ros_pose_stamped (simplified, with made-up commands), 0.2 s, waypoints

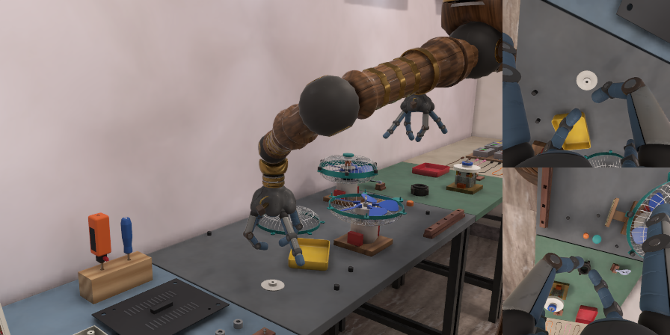R 533 -520 299, -1 0 -100, 86 -50 -1, 20, tips 0 -20 179, 140 0 163, 0 20 179, -146 0 157. L 500 439 117, -1 -1 -100, 39 92 -1, 34, tips 0 27 163, 146 0 157, 0 -27 162, -144 0 159. Base. Camera -298 1415 653, 65 -72 -24, -74 -67 0
right_pose: {position: {x: 0.5333, y: -0.5201, z: 0.2988}, orientation: {x: -0.867, y: -0.498, z: 0.002, w: 0.003}}
right_gripper: {position: 0.0200}
right_thumb: {thumb_x: 0.0000, thumb_y: -0.0198, thumb_z: 0.1785}
right_index: {index_x: 0.1400, index_y: -0.0001, index_z: 0.1628}
right_middle: {middle_x: -0.0001, middle_y: 0.0198, middle_z: 0.1787}
right_ring: {ring_x: -0.1457, ring_y: 0.0001, ring_z: 0.1572}
left_pose: {position: {x: 0.5003, y: 0.4392, z: 0.1175}, orientation: {x: -0.199, y: -0.980, z: 0.005, w: 0.004}}
left_gripper: {position: 0.0338}
left_thumb: {thumb_x: 0.0000, thumb_y: 0.0269, thumb_z: 0.1629}
left_index: {index_x: 0.1463, index_y: 0.0001, index_z: 0.1572}
left_middle: {middle_x: 0.0004, middle_y: -0.0266, middle_z: 0.1623}
left_ring: {ring_x: -0.1443, ring_y: 0.0000, ring_z: 0.1591}
base: {forward: 0.0000, left: 0.0000, turn_left: 0.000}

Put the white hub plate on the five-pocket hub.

right_pose: {position: {x: 0.5335, y: -0.5201, z: 0.2986}, orientation: {x: -0.867, y: -0.498, z: 0.002, w: 0.003}}
right_gripper: {position: 0.0202}
right_thumb: {thumb_x: 0.0000, thumb_y: -0.0193, thumb_z: 0.1787}
right_index: {index_x: 0.1456, index_y: 0.0000, index_z: 0.1571}
right_middle: {middle_x: -0.0001, middle_y: 0.0201, middle_z: 0.1788}
right_ring: {ring_x: -0.1453, ring_y: 0.0001, ring_z: 0.1576}
left_pose: {position: {x: 0.5004, y: 0.4394, z: 0.0701}, orientation: {x: -0.197, y: -0.980, z: 0.002, w: 0.001}}
left_gripper: {position: 0.0341}
left_thumb: {thumb_x: 0.0000, thumb_y: 0.0272, thumb_z: 0.1627}
left_index: {index_x: 0.1461, index_y: 0.0001, index_z: 0.1572}
left_middle: {middle_x: 0.0004, middle_y: -0.0269, middle_z: 0.1625}
left_ring: {ring_x: -0.1464, ring_y: 0.0000, ring_z: 0.1570}
base: {forward: 0.0000, left: 0.0001, turn_left: 0.000}
